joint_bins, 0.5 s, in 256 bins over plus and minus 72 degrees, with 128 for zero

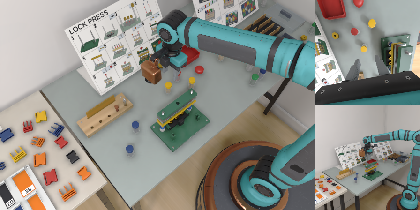R joints 8 -7 110 0 76 -82, 575 -70 147, 0 1 -100, -96 27 0, 43. Camera 304 525 949, 26 -47 -84, -88 -48 0

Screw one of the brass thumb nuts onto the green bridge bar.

139 144 120 128 120 107 99
